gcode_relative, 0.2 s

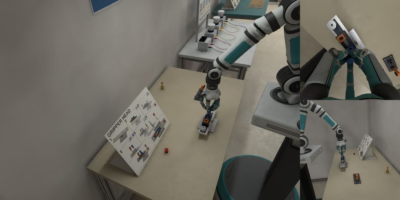R 400 172 160, -1 1 -100, 13 -99 -2, 20, tips 0 -19 148, 15 -5 146, 10 15 147, -10 15 148, -16 -5 147. Base. Camera 113 1067 1004, 49 -59 -64, -82 -57 -9

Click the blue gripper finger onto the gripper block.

G91 G1 X0.4 Y-0.4 Z-4.1 A0.6 B0.4 C0.0 S5.9
